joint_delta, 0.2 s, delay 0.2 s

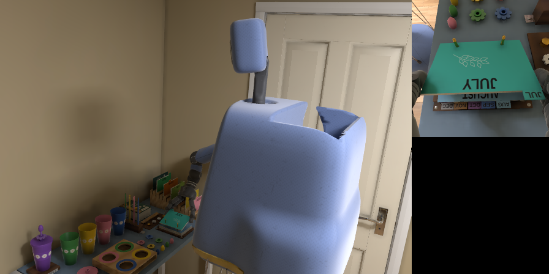R joints 58 63 -87 69 -60 35 100, 684 -546 67, -3 63 -78, 99 -6 -9, 152, tips 0 -87 177, 15 83 176, -15 97 174. Torso joints 920. Base. Camera -346 992 1034, 48 -84 -26, -86 -51 6

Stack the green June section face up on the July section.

R606519455552463403373499t500491498i500512500m500501500 B500500500
